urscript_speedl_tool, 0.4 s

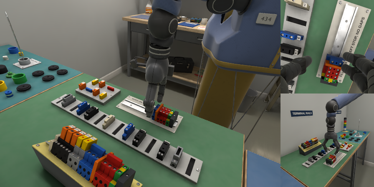R 63 338 437, 0 100 0, 32 0 95, 68, tips 0 -46 176, 15 45 178, -15 45 178. Camera 418, 3 56 83, 100 -5 0

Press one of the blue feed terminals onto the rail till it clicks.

speedl(in_tool([0.009, -0.035, 0.034, 0.00, 0.00, 0.00]), a=5)
rq_move(141)
set_thumb([0.000, 0.000, 0.000])
set_index([0.000, 0.000, 0.000])
set_middle([0.000, 0.000, 0.000])
